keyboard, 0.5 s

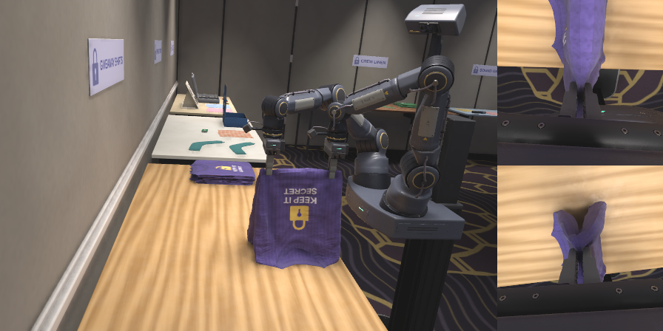R 101 410 1351, 0 100 0, -5 0 100, 7. L 320 410 1365, 1 100 0, -5 0 100, 8. Base. Camera 718, 2 28 96, 100 -8 0

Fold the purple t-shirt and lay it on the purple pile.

R> d5 r57 w13 e2 x3 L> d5 r57 w3 e2 x1
